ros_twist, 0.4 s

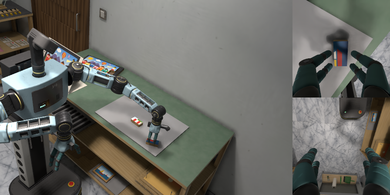R 461 -192 290, 0 0 -100, 0 100 0, 112, tips 19 -66 131, 19 66 131, -19 66 131, -19 -66 131. L 592 404 59, 0 0 -100, 37 -93 0, 45, tips 18 31 131, 19 -31 131, -19 -30 131, -19 30 131. Base. Camera 1121 -741 1301, -39 70 -59, 81 57 15

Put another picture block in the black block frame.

right_twist: {linear: {x: 0.000, y: 0.000, z: 0.000}, angular: {x: 0.00, y: 0.00, z: 0.00}}
right_gripper: {position: 0.112}
right_thumb: {thumb_x: 0.000, thumb_y: 0.000, thumb_z: 0.000}
right_index: {index_x: 0.000, index_y: 0.000, index_z: 0.000}
right_middle: {middle_x: 0.000, middle_y: 0.000, middle_z: 0.000}
right_ring: {ring_x: 0.000, ring_y: 0.000, ring_z: 0.000}
left_twist: {linear: {x: 0.005, y: 0.005, z: -0.023}, angular: {x: 0.00, y: 0.00, z: 0.00}}
left_gripper: {position: 0.045}
left_thumb: {thumb_x: 0.000, thumb_y: 0.000, thumb_z: 0.000}
left_index: {index_x: 0.000, index_y: 0.000, index_z: 0.000}
left_middle: {middle_x: 0.000, middle_y: 0.000, middle_z: 0.000}
left_ring: {ring_x: 0.000, ring_y: 0.000, ring_z: 0.000}
cmd_vel: {linear: {x: 0.000, y: 0.000}, angular: {z: 0.000}}
